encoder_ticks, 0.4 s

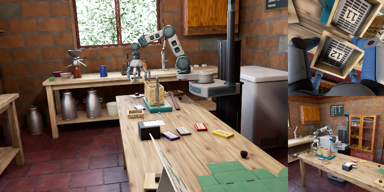R joints 19 7 16 102 0 62 -87, 556 -225 226, 1 0 -100, 49 87 0, 115, tips 0 -66 157, 67 0 158, 0 68 158, -67 0 158. Torso joints 595. Base. Camera 1103 1839 567, -27 -94 -22, -96 29 -5
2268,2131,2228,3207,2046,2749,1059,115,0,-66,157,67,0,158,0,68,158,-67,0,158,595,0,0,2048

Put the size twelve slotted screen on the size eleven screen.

2279,2170,2010,3439,2041,2740,1005,100,0,-50,156,43,1,157,0,43,156,-43,1,157,595,0,0,2048
